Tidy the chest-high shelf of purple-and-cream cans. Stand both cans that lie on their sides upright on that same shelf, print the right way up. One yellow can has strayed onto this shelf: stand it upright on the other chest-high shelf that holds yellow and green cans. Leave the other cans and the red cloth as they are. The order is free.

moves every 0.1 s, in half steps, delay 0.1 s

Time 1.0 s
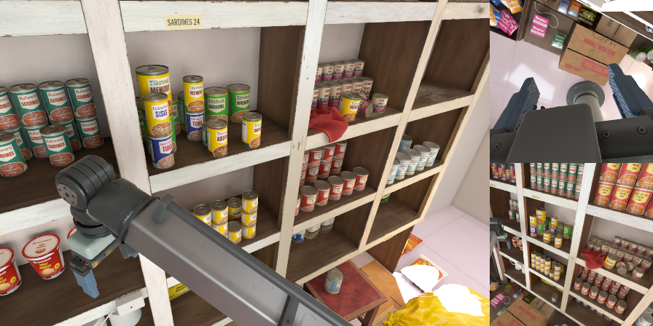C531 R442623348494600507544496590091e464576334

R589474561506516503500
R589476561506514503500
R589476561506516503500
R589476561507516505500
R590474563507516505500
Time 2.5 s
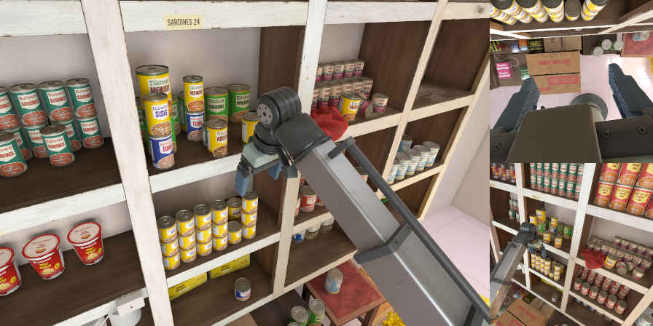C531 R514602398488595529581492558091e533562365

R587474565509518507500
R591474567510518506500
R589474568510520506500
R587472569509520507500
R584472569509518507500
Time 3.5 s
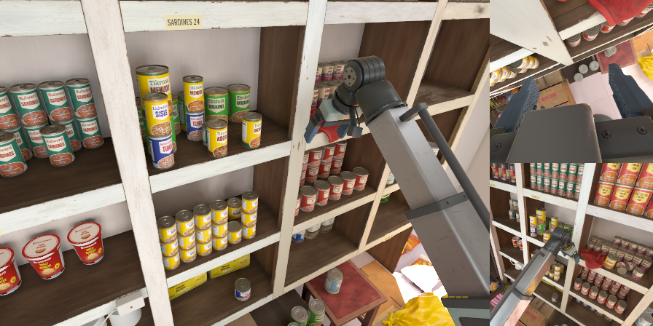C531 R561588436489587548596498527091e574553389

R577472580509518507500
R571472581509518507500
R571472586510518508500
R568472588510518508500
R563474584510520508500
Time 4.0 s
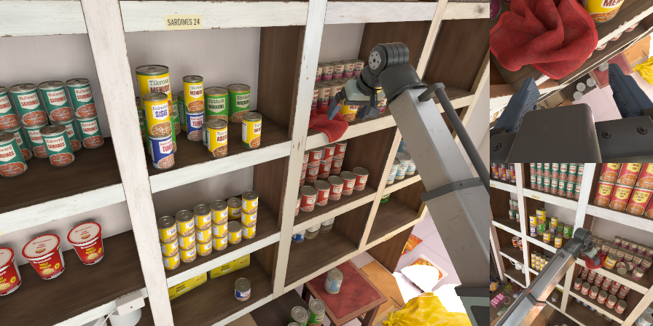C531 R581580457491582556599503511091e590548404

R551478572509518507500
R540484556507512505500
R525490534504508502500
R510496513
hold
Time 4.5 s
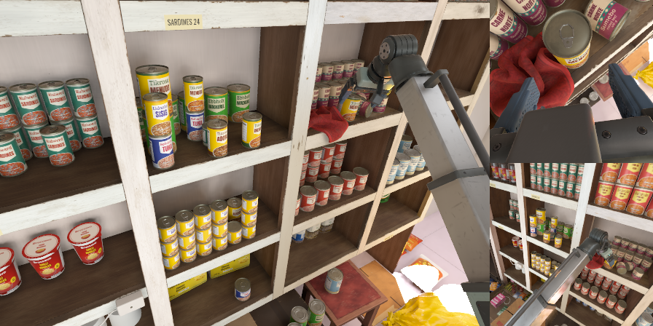C531 R591575472494579561600508500091e599545417

hold
R499500503
R501506518
R502512536501500502500
R502518550
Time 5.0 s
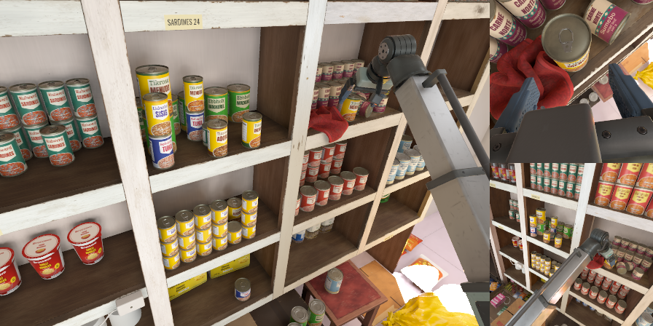C531 R592576475494579561600508500091e599545418

R500518556
R500518551
R498514540
R498510529
R498508520
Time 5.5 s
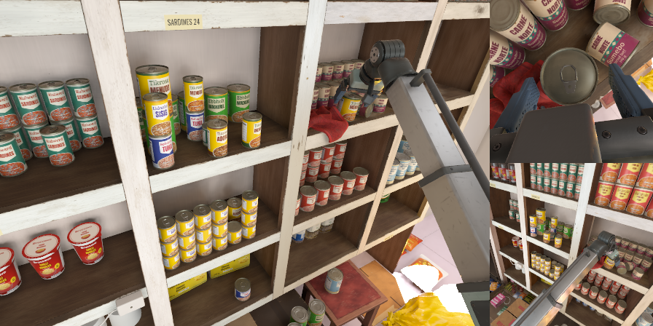C531 R592581487494578562600509500091e600549430

R499504510
hold
R500500500500500500460
hold
hold
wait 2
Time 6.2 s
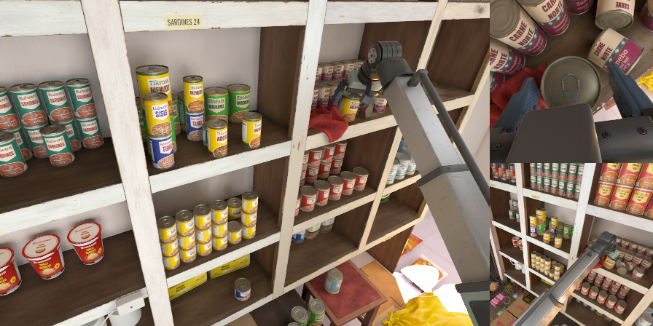C531 R591582489493578562600509500087e599550433

hold
hold
hold
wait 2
R500500500
R500494500
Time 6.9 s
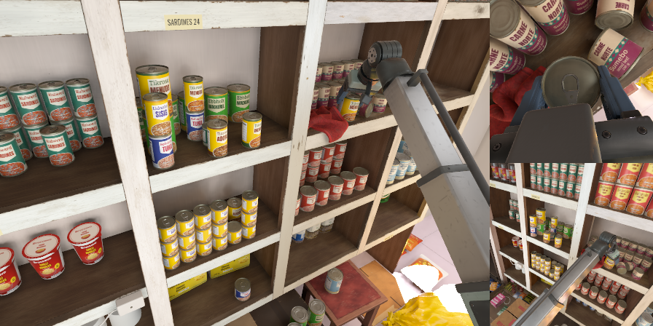C531 R591581489493578562600509500064e599550433

R500488500
R500480500
R500480500
R502484499
hold
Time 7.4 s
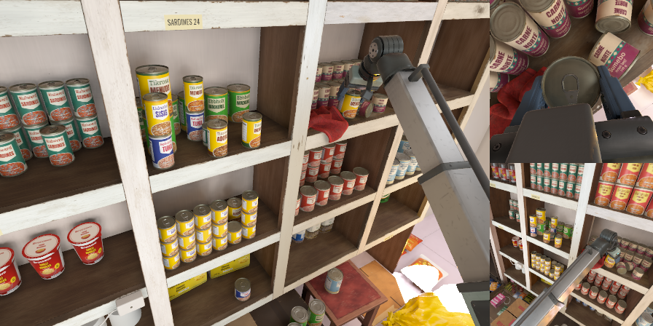C531 R591578489494579562600509500064e599547433

hold
hold
R500482493
R503464485
R504450479
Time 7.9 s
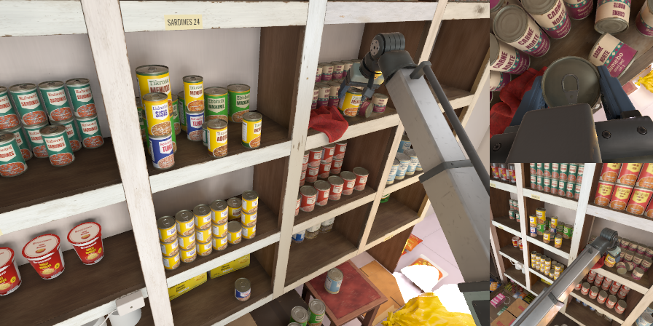C531 R592575488494578562600509500064e600545433

R505444476
R503432466502500499500
R499422452502502499500
R491428433502504499500
R480442419
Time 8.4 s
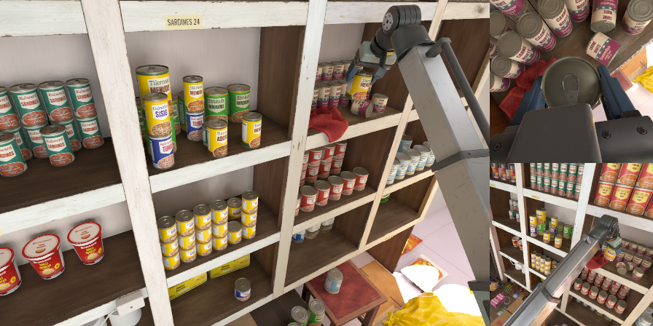C531 R592558479494578562600508499064e600530425

R467464408503502501500
R458482404503504501500
R452494406
R447502406502502499500
R444506408
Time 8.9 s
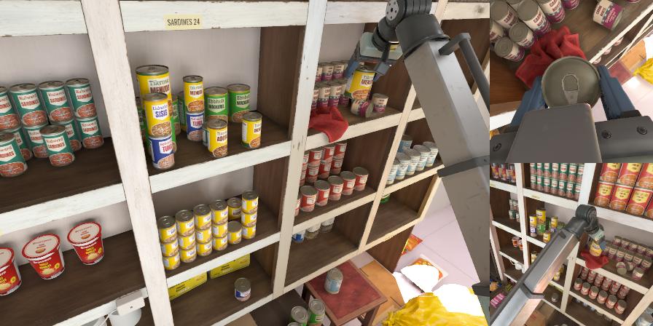C531 R582552454496577564600508496064e591524402

R443508411501500497500
R439510413501500497500
R437510416
R433512417499498498500
R429514419501496497500
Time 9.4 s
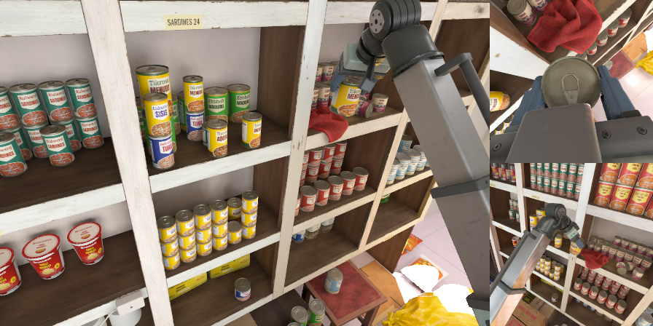C531 R566554430498576565600506496064e577528380

R424516426501496497500
R418520435498494497500
R409524460498494497500
R407528487498494497500
R414530527498494497500
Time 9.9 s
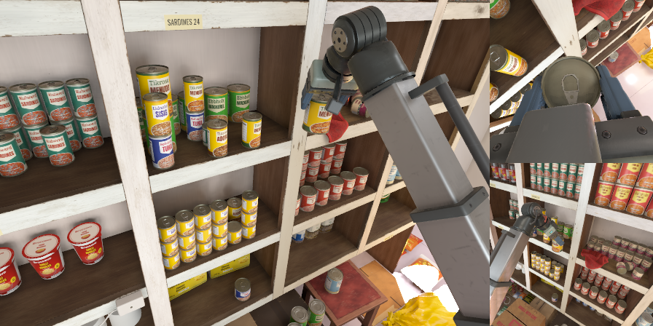C531 R544560415498577564600503500064e558533364

R431528564499494498500
R444528586499494498500
R452526593501494497500
R461524592
R466524587500498500500
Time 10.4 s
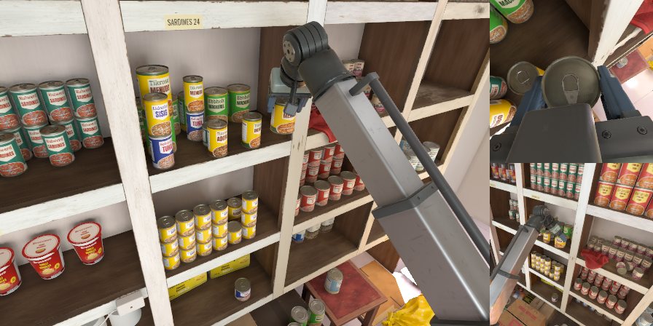C531 R527568434497577563600500505064e542538379

R466524580
R465526579
R462526566
R463528556
R469528542
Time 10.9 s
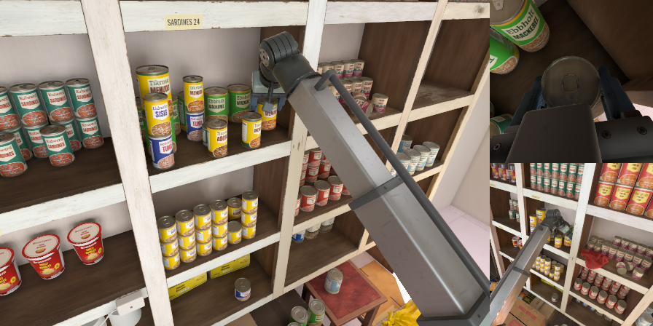C531 R518575454497577563600500505064e533544400

R478524527
R487520513
R493518504
R497512499
R499508498
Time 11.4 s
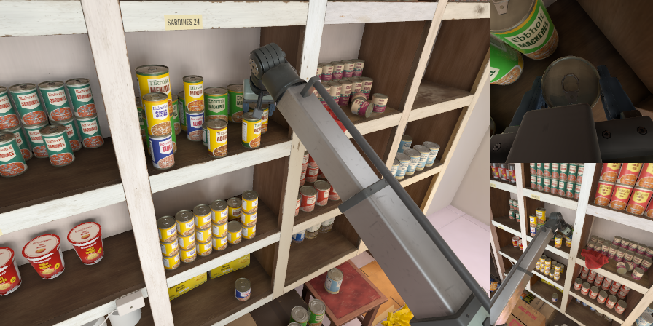C531 R513581459497577563600500506064e528549406

R502504499
hold
hold
R500498500
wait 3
R500500500500500500523
hold
hold
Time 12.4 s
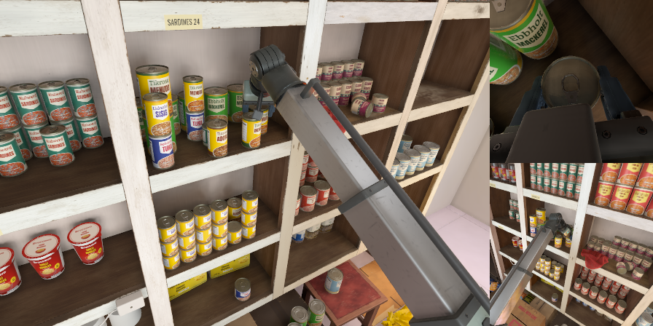C531 R513582459497577563600500505064e528550406

hold
hold
hold
hold
hold
R500488488
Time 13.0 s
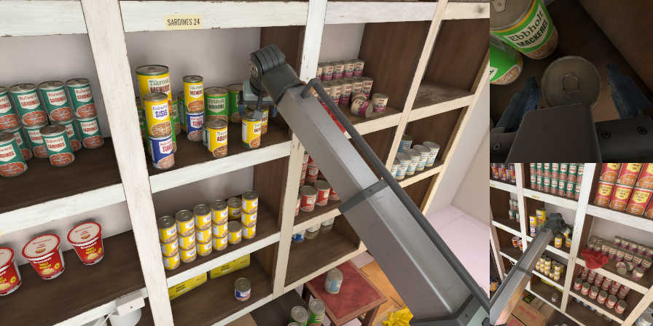C531 R513582459497577563600500505087e528550406

R502474476
R504454456
R506444443500500500472
R519444426
R537458420499502498500
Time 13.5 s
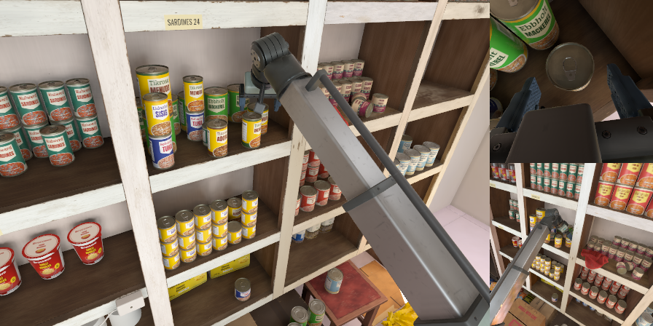C531 R514573451496577563600500506087e529543398

R559474423
R578486436499504498500
R595498453499504498500
R600506474499504498500
R606508491501506497500
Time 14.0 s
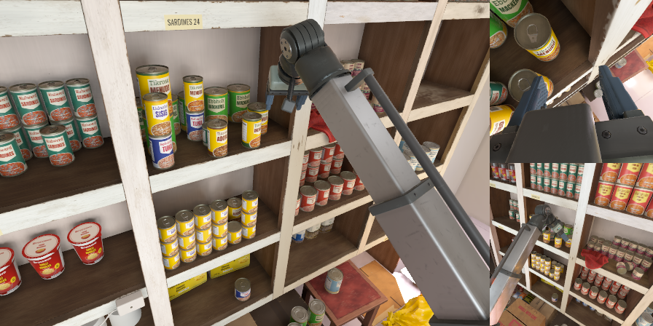C531 R531567433499578563600499503063e543538381

R606510507500506496500
R601510526500506496500
R595508544501506497500
R589508561501508497500
R580510573502510496500
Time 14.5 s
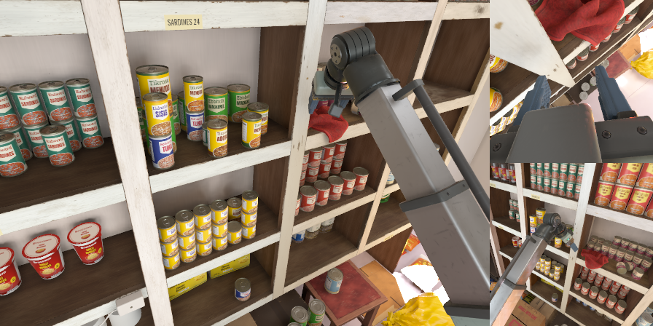C531 R558569437504578563600496498059e566541384

R571510581502510496500
R565510583502510496500
R562510586504510495500
R562510589504510495500
R558510591504510495500
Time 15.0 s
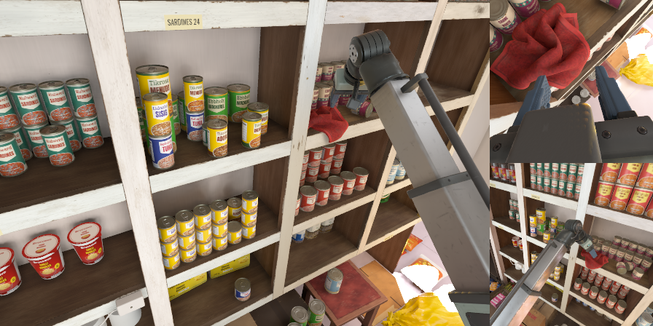C531 R578572458512576564599493489059e578543403

R556508592505510497500
R556512595505510497500
R555510593505510497500
R556510595504510495500
R555510593504510495500
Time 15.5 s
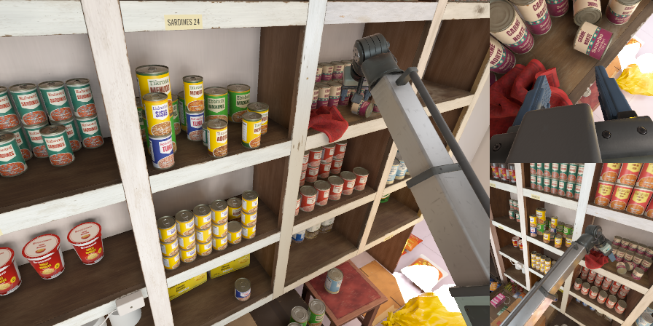C531 R593575483520573565598491480059e587546425

R552508588505508497500
R548508581503506498500
R538504566
R526504548502502499500
R515502526
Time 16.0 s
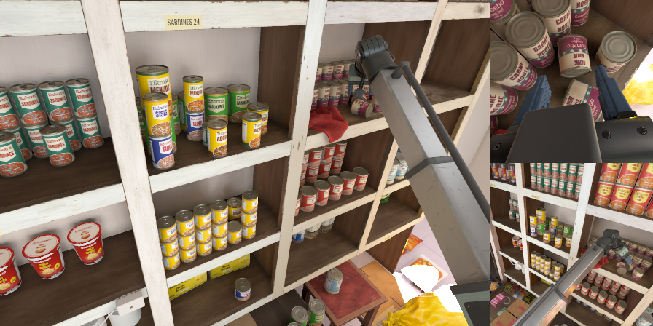C531 R606577505526571566596489474059e595549446

hold
hold
hold
hold
R502514503
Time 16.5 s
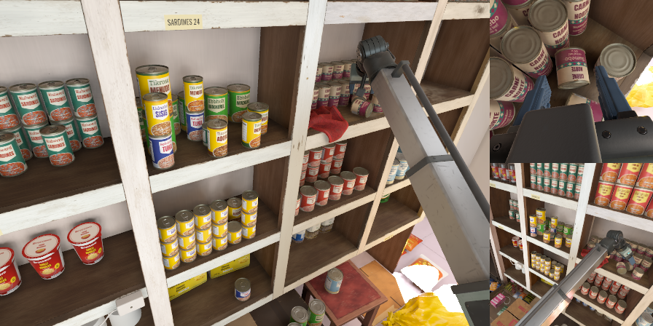C531 R608577508527570566596489473059e597549449

R504530507
R506544510
R506548510
R506542510
R507532508
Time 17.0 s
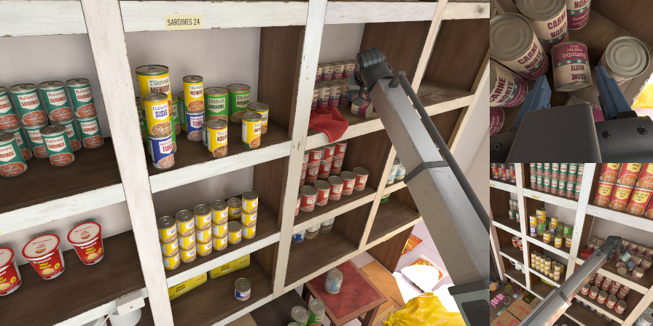C531 R609586510527570566596489473059e598556450

R506522506499500503500
R503518505
R501510502500500500500
hold
hold
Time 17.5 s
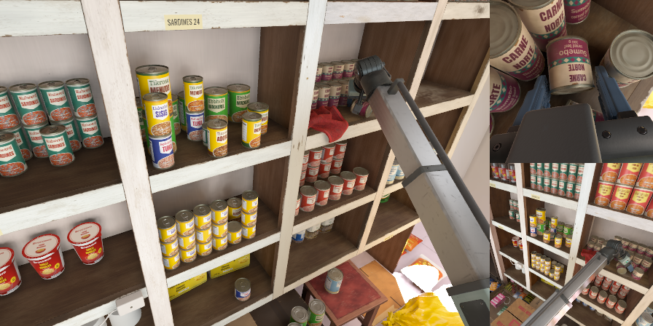C531 R610591512526570566596490473059e599562452

R501500502500500500481
hold
hold
hold
hold
hold
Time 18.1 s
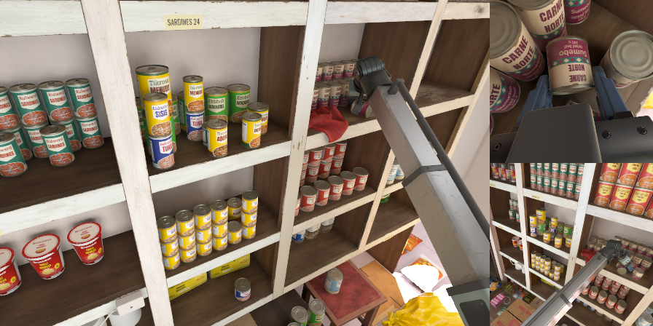C531 R610591512526570566596490473053e599562452

hold
R499494498
R499486498
R500480500
R501480502
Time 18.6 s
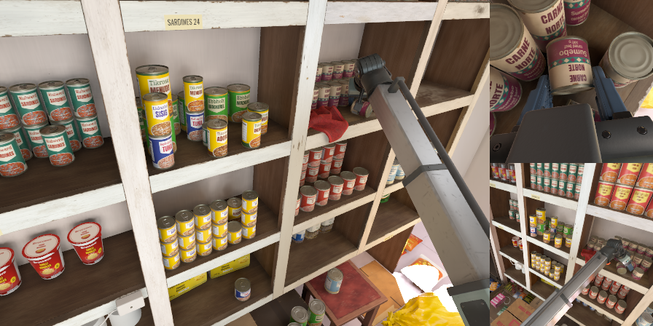C531 R610589512526570566596490473053e599561452

R500486500
hold
hold
hold
R501484497505504504500
R501470495511506510500
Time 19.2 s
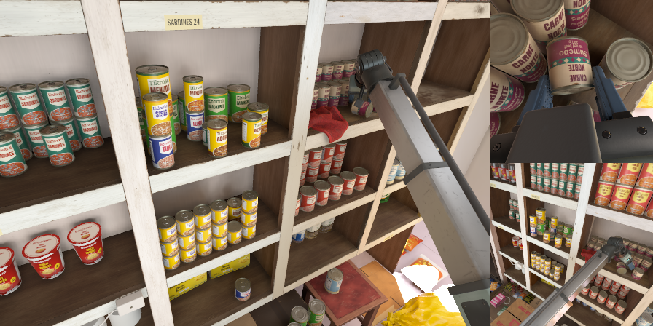C531 R610587512526570566596490473053e599558452

R503460494517510518500
R501460495520512523500
R499462494520512526500
R500466496521512527500
R501470495522514529500
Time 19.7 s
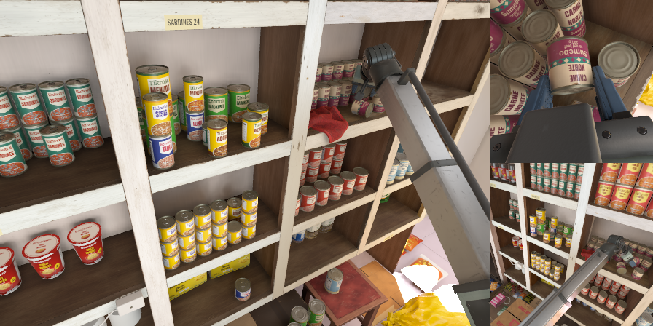C531 R610578510521564574593510465053e602553446

R500474496520512530500
R500476496515512530500
R500478496514510531500
R500480496513510534500
R501482495511510535500
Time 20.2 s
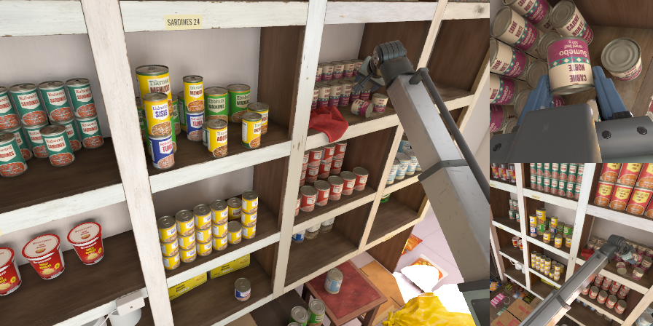C531 R610571509513556581581541459053e606551441

R501482497509510534500
R500484496504510535500
R498486497502510536500
R498486497501510537500
R499488498498510536500
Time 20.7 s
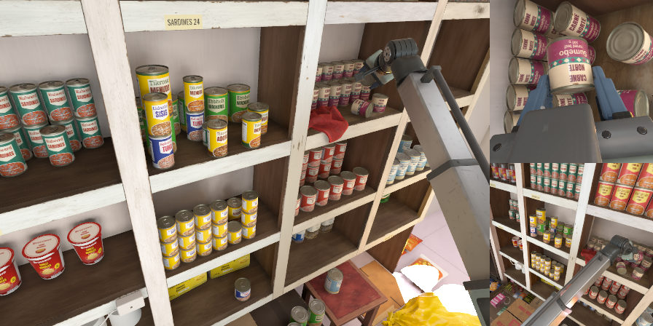C531 R610566508503554584559567455053e611549438

R499490498497510534500
R497494499495510535500
R496494500493510536500
R497494502490510534500
R497496502490510534500
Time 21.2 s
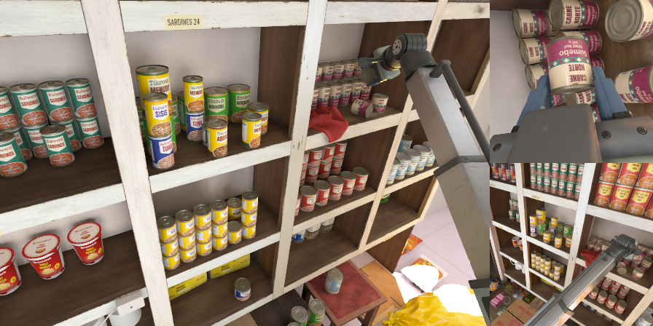C531 R609564508492556582529580448053e616545439

R498498504488510535500
R498498504487510533500
R496498505486510531500
R495500503486512531500
R496502505483512531500
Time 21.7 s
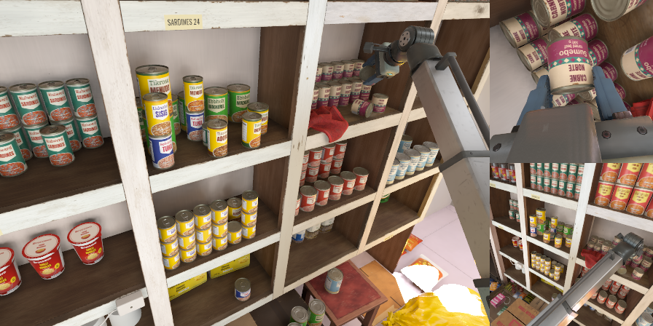C531 R608563509482562577499578437053e621541444

R498504504482512532500
R499504505482512532500
R500506504482512529500
R499508505482512529500
R499508505481512530500
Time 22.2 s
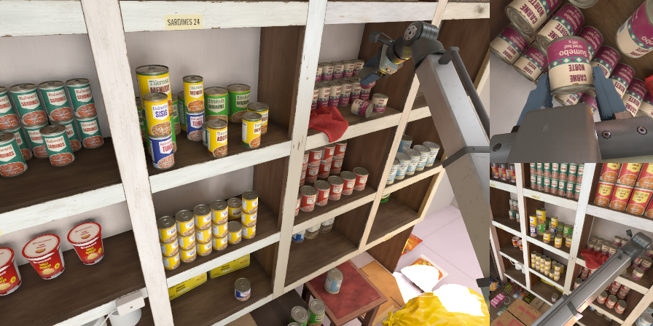C531 R608565510471567569470562427053e625540449

R500510504479512528500
R501510506478512527500
R502512508478512527500
R502512508478514527500
R505514509478514527500
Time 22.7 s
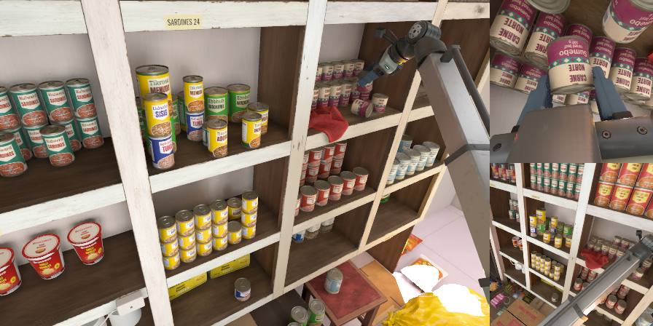C531 R608568511460570559448536422053e631540456

R506516510478514527500
R507520512478512527500
R510524513477512525500
R514538520482510517500
R516548523491504508500
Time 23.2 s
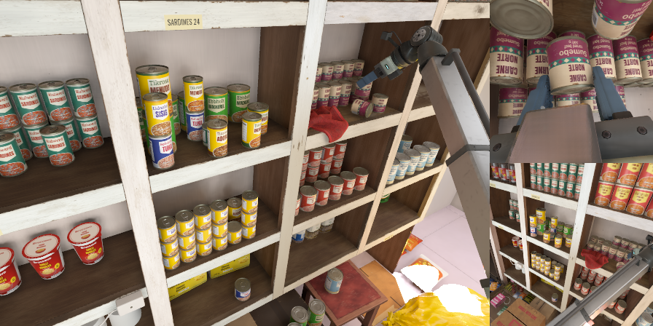C531 R610573514450571550434506425053e638544464

R514548520498502504500
R512538512
R506528506
R502522503
R501516502
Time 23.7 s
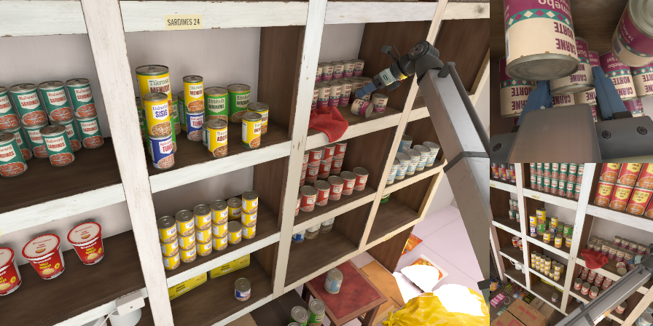C531 R613583519448570548432500427053e642554468

R502510499
hold
hold
R500500500500500500500
hold
hold
hold
R500500500500500500517
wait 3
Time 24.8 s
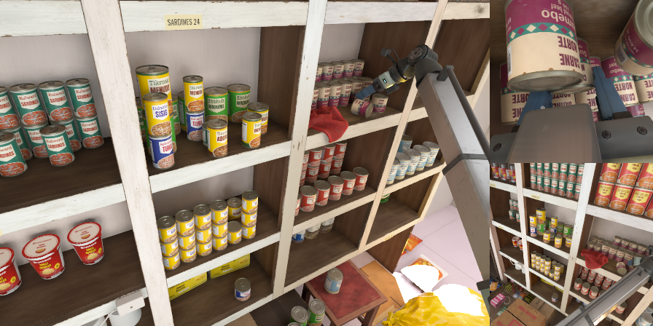C531 R613585519448570549432500427053e642556468

hold
hold
hold
hold
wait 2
R506490494499500498500
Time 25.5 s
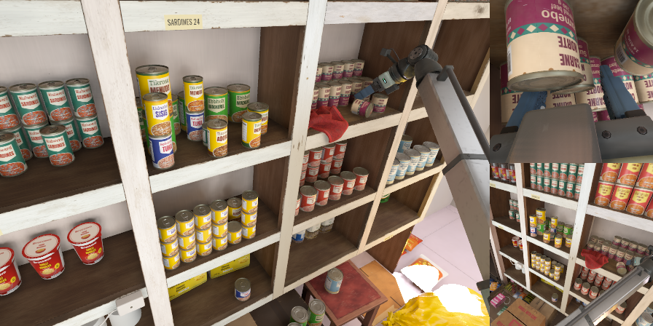C531 R613585519448570549432500427070e642556468

R513476487
R518462475497500495500
R519456466495500491505
R514464445490502483500
R511482431485504474500
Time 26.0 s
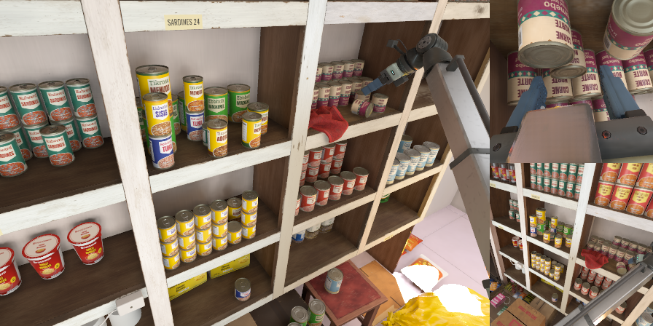C531 R617577513452574547432502427070e643548465

R506496427483504471500
R507504429480504470500
R503514438479504473500
R500520444479504473500
R501532455479506473500
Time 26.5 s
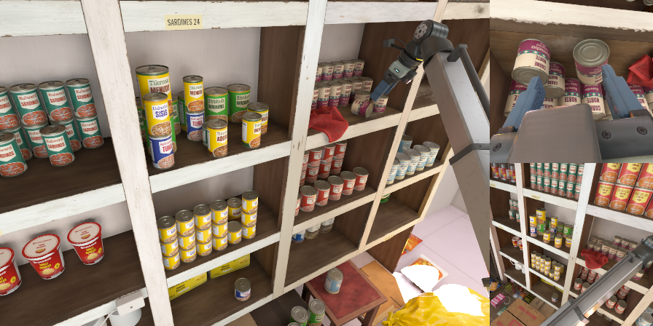C531 R618578494475591534430508429075e634539454

R499540463478506474500
R499542475479504475500
R498538480480504477500
R497532488483502482500
R499524494488502488500
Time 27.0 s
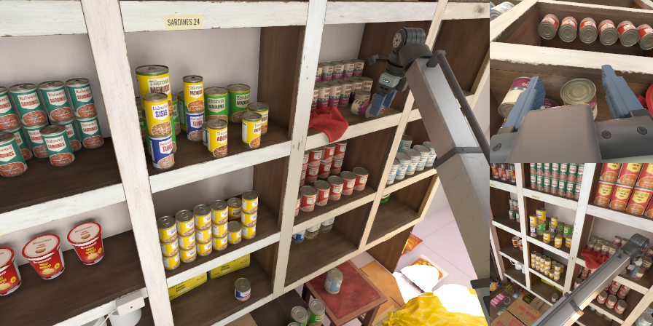C531 R618588486498599517429510430075e621543455

R497514499494502494500
hold
hold
hold
R490502511500498500504
